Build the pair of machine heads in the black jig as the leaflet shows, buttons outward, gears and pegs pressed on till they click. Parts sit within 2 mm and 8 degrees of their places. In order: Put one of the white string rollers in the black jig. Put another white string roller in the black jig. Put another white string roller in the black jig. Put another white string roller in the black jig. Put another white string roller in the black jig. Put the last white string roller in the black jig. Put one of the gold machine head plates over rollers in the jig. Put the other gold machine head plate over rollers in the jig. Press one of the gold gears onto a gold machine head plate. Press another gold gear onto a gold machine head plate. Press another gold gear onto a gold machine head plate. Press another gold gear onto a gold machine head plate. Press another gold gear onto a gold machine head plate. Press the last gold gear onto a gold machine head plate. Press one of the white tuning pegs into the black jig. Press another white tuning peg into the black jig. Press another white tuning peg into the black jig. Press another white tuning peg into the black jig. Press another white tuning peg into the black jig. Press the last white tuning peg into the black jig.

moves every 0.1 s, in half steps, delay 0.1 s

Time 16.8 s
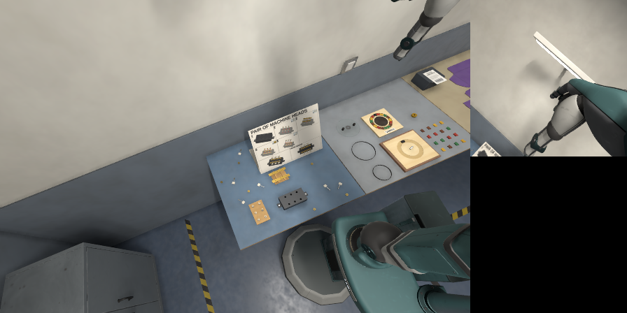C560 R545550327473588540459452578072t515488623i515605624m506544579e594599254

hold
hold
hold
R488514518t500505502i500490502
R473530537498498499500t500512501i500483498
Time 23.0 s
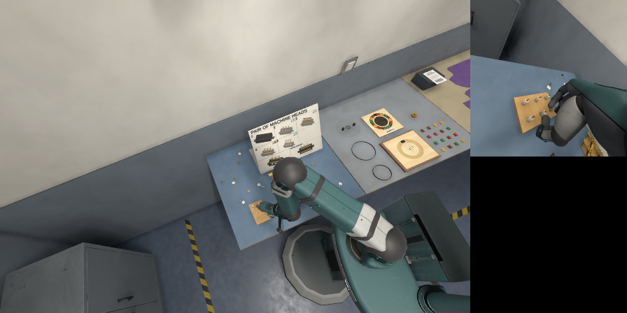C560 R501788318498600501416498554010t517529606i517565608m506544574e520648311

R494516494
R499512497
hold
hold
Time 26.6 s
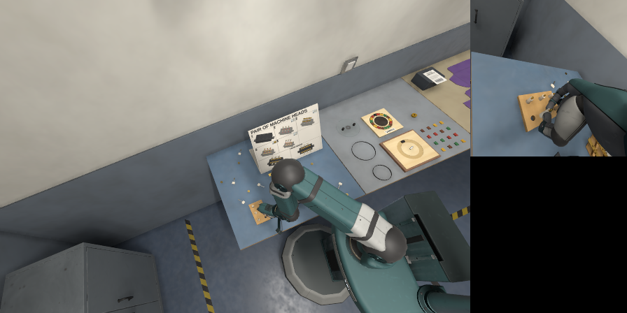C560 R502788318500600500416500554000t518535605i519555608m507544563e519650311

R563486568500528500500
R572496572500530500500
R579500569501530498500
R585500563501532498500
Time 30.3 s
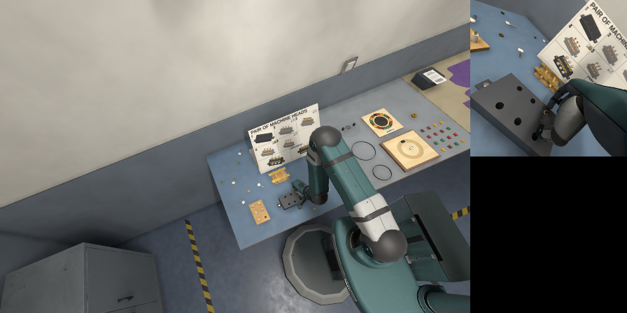C560 R547795348500600500460500592010t518528607i519563608m507544565e553657343

Rm500500506
Rm500501505
hold
hold
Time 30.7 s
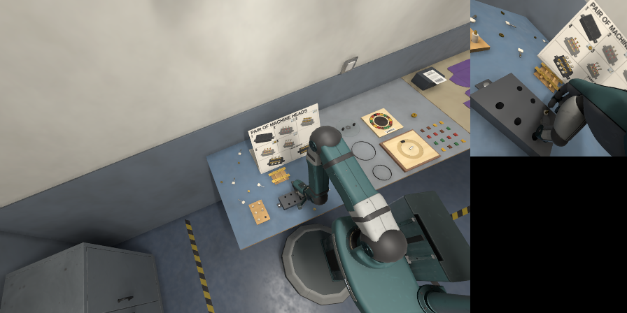C560 R547795348500600500460500592011t518528607i518565608m507544573e553657343

R494480498
R483462496500496500500
R454468486500486500500
R424484476500476500500
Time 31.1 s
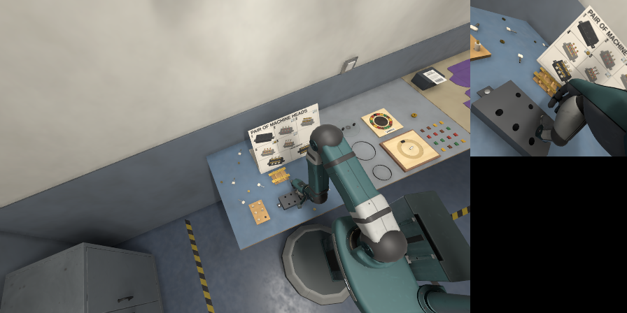C560 R542790347500600500455500590011t518528607i518565608m507544574e550651339

R410496469500470500500
R407500463500470500500
R407498455500470500500
R410498448499470502500
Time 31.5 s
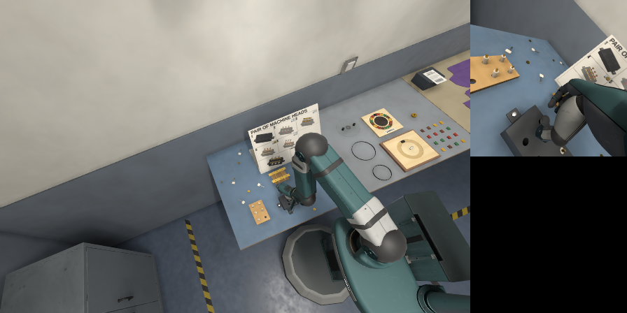C560 R523789339500600501436500577011t518528607i518565608m507544574e535649329

R413500443499472502500
R415500439499472502500
R420500433500470500500
R425500429500472500500
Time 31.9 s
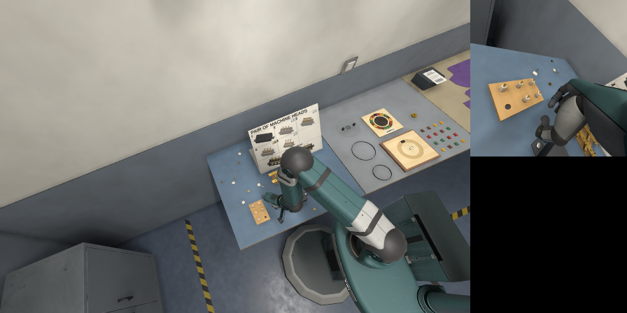C560 R505789327500600501421500561011t518528607i518565608m507544574e523649317

R431500430499474502500
R444502436499478502500
R463510454499486502500
R478518471500492500500
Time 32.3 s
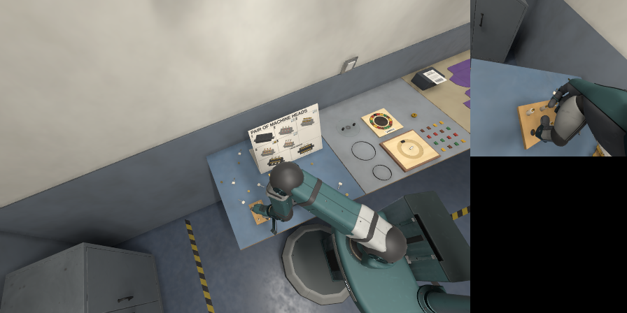C560 R493790314500600500412500548011t518528607i518565608m507544574e516649306

R488516485500496500500
R496512495
R499506497500500500500
hold
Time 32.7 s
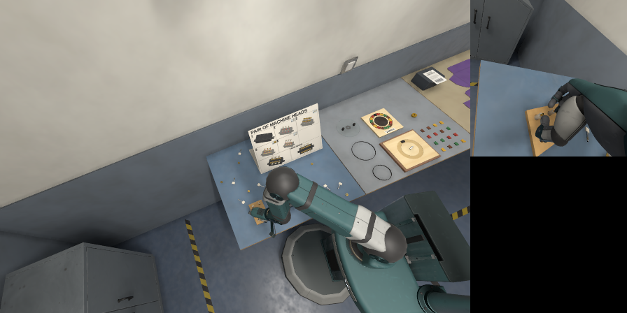C560 R492793313500600500411500546011t518528607i518565608m507544574e514652305

hold
hold
R500508500
R500518500
R500522500
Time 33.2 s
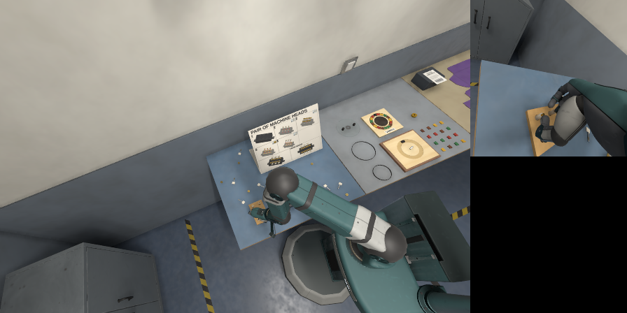C560 R492793312500600500411500546011t518528607i518565608m507544574e514653305

R500524500
R500520500
R501514498
R500506500
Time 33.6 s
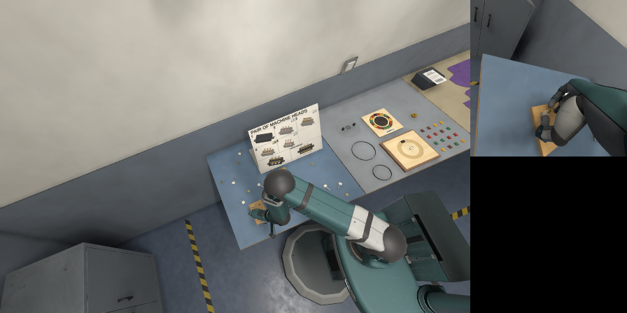C560 R492799312500600500411500546011t518528607i518565608m507544574e512658306

hold
hold
Rt499505500i500495500
hold
Rt500504500i501495500
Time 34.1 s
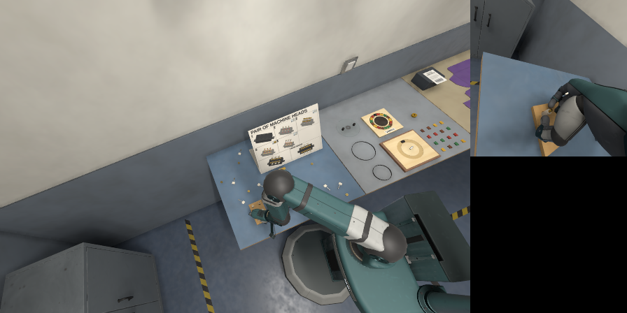C560 R492799312500600500411500546008t517530607i518563608m507544574e512659306

Ri501495500
Rt500501500i500495500
Rt500502500i500495500
Rt500503500i500495500
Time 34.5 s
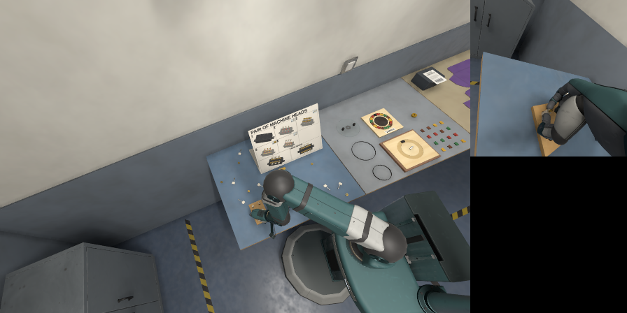C560 R492799312500600500411500546002t518533607i519558608m507544574e512659306

Rt500499499i500499499
Rt501501498i501498498m500500499
R500502500t501504497i501496497m500500497
Rt501505497
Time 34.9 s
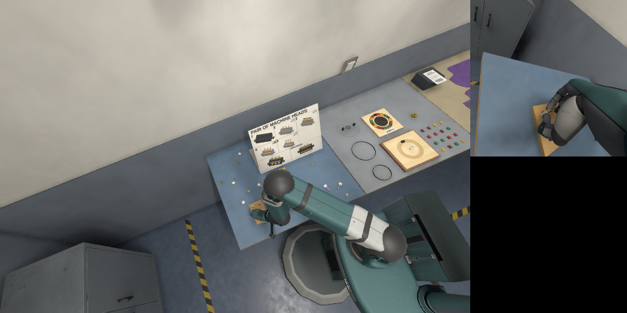C560 R492799312500600500411500546002t518533606i519556608m507544574e512659306

Rt500505498i501495498m500500497
Rm500500497
Ri501494498m500500497
Rt500505498m500500497
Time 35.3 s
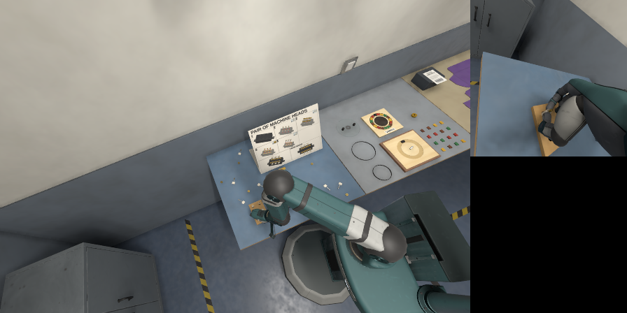C560 R492799313500600500411500546000t518535606i519555608m507544569e512659306

R500498500m500500497
R501486498
R501468498t501505498i501495497m500500497
R502450501
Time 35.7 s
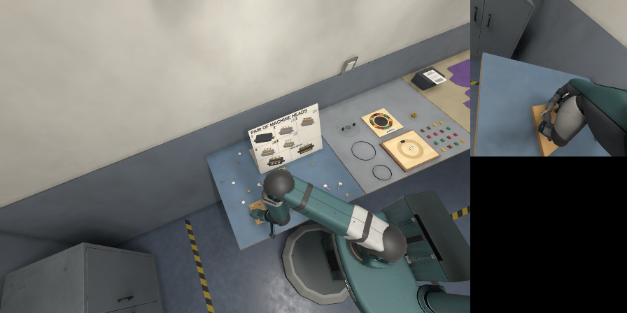C560 R492797312500600500411500546000t517535606i519555608m507544566e513655306

R507442507500502500500
R527452532500512500500m500501498
R549470556500522500500
R565486569498526499500
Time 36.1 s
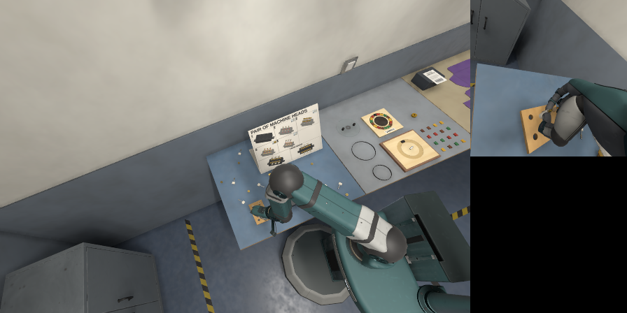C560 R496786317499600500414499551000t518535606i520555608m507545563e520645309

R574496573500528500500
R582500568500530500500
R587502565500530500500
R591500562501530498500
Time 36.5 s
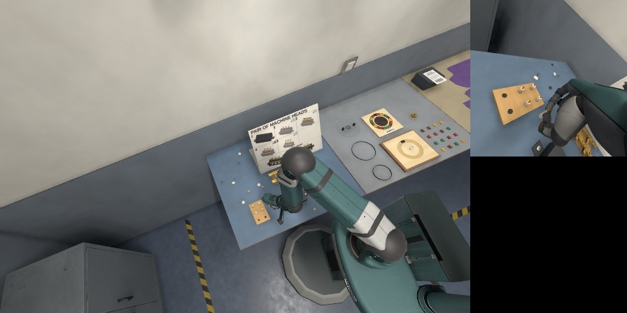C560 R509785330500600500425500567000t518535606i520555608m507545562e528645319

R594500557501530498500
R593500547501530498500
R586502537500528500500
R562510526501520498500
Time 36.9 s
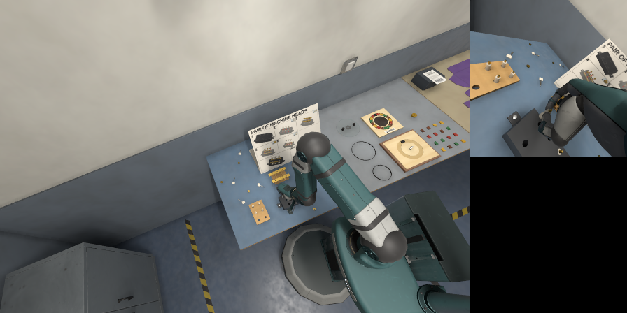C560 R531785342500600500445500583000t518535606i520555608m507545562e544646333

R539518514501510498500
R519516508501506498500
R508512506
hold
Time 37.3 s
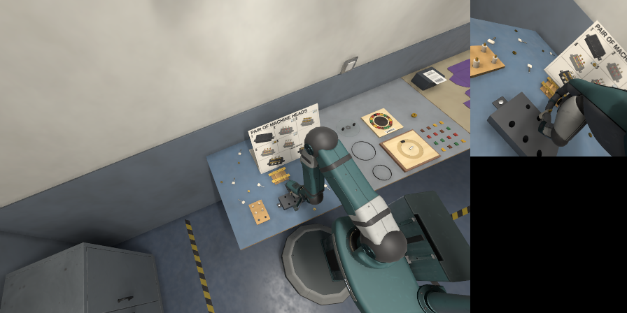C560 R538788345500600500452500587000t518535606i520555608m507545562e547650337

hold
R500500500
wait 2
R499502502
R499506502
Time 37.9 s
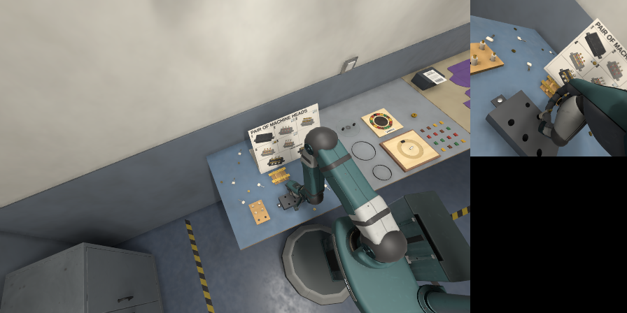C560 R538789345500600500452500587000t518535606i520555608m507545562e547650338

R500508500
R500508500t501505498i500494496
R500508500
R500506500
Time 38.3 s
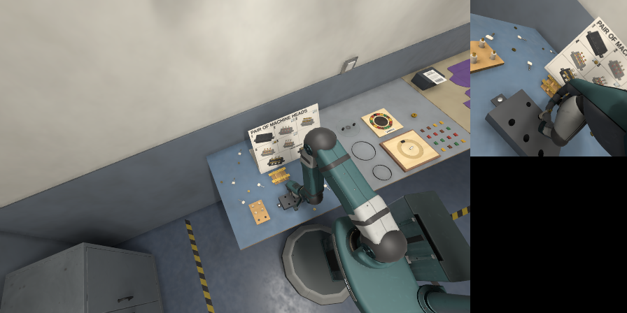C560 R538791346500600500452500587000t518535606i519555608m507545562e547652338

R500506500
hold
R500502500
hold
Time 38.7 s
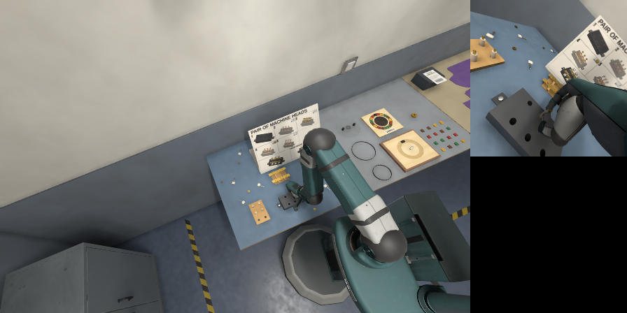C560 R538792346500600500452500588000t518535606i519555608m507545562e546653339

hold
R500506500
R501510498
R501514498
R501516498t501504499i501496497
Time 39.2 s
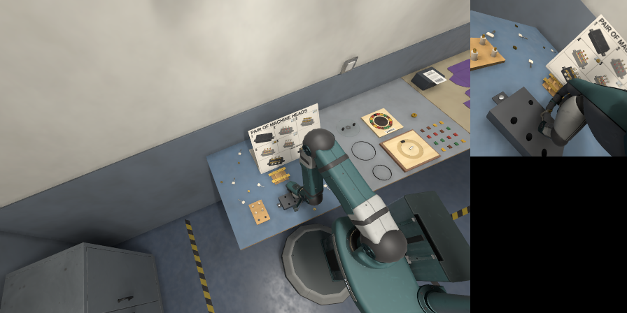C560 R538793345500600500452500588000t518535606i519555608m507545562e546654339

Rt500501499i500498499
Rt500499500i500501500
Rt500496501i500503500
Rt500494502i500505500
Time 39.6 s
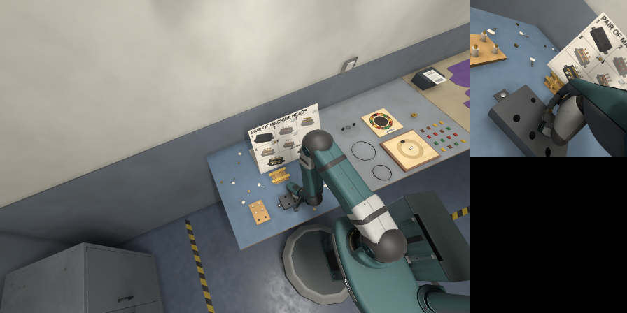C560 R538795345500600500452500588001t518534606i519556608m507545562e546657340

Rt499493501i499510500m500499505
Rt499496500i499508500m500498507
Rt499498499i499504500m500498508
Rm500500506
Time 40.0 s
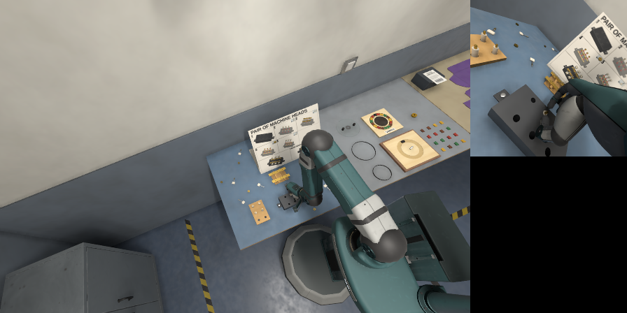C560 R538795345500600500452500588012t518527607i518564608m507544567e546657340

Rt500502500m500501505
hold
Rt500501500
hold
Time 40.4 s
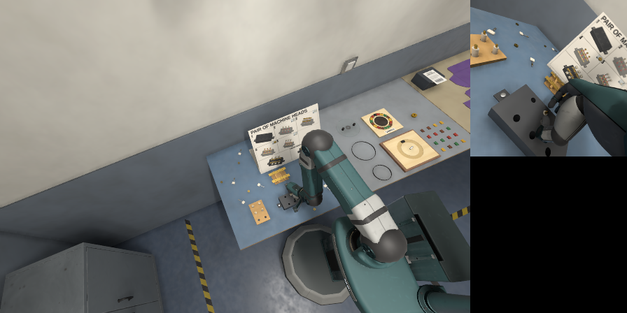C560 R538795345500600500452500588011t517529607i517565608m507544574e546657340

R498498499
R494480498500498500500
R483464496500494500500
R453470488500486500500
R422484477500476500500
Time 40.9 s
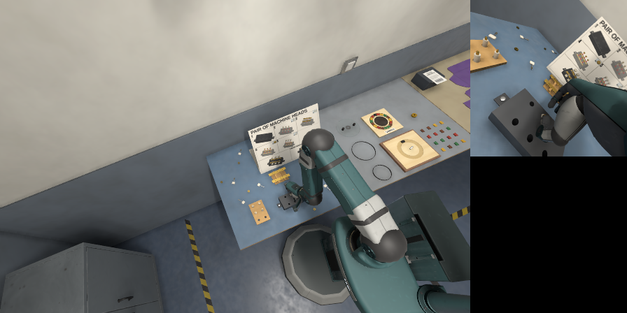C560 R535790345500600500449500586011t517529607i517565608m507544574e543650336

R407494470500472500500
R404498463500472500500
R408500454499472502500
R410500448499472502500
